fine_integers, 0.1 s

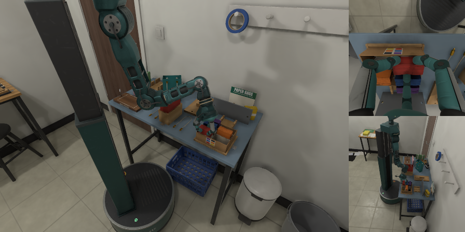R 375 -226 93, 7 3 -100, 4 100 3, 36, tips 0 -24 151, 21 12 151, -27 15 153. Base. Camera -41 -739 680, 34 72 -61, 90 -44 -2
37460,-22576,9329,572,30720,468,3605,0,-2439,15095,2059,1189,15055,-2668,1540,15263,0,0,0

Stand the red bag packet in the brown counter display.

37461,-22582,9221,578,30723,458,2107,0,-2064,14993,1469,894,14855,-1466,839,14856,-4,0,2
